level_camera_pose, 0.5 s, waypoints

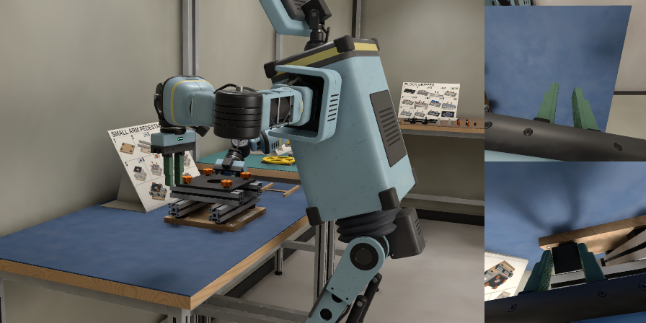R -70 473 2093, -33 64 -69, 91 1 -42, 39. L -167 313 1489, 0 100 0, -62 0 -79, 22. Base. Camera 525, 0 17 98, 100 -1 0
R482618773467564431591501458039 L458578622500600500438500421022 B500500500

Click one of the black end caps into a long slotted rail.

R482619773467564431591501458054 B500499499
